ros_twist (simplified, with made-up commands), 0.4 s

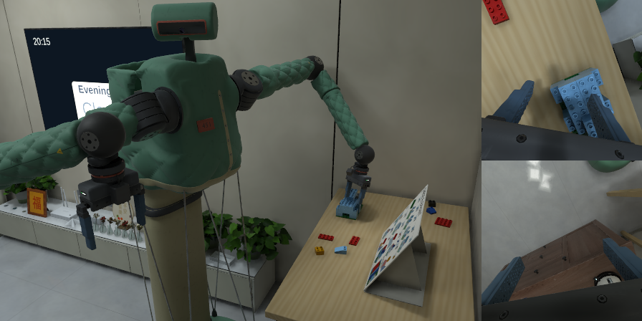R 442 -594 536, 0 0 -100, 0 100 0, 110. L 384 637 110, -9 -21 -97, -93 38 0, 75. Base. Camera 1145 -990 970, -62 70 -35, 76 65 -4

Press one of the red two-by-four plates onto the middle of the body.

right_twist: {linear: {x: -0.003, y: 0.000, z: 0.001}, angular: {x: 0.00, y: 0.00, z: 0.00}}
right_gripper: {position: 0.110}
left_twist: {linear: {x: 0.121, y: -0.219, z: -0.062}, angular: {x: 0.25, y: -0.24, z: -1.46}}
left_gripper: {position: 0.082}
cmd_vel: {linear: {x: 0.000, y: 0.000}, angular: {z: 0.000}}
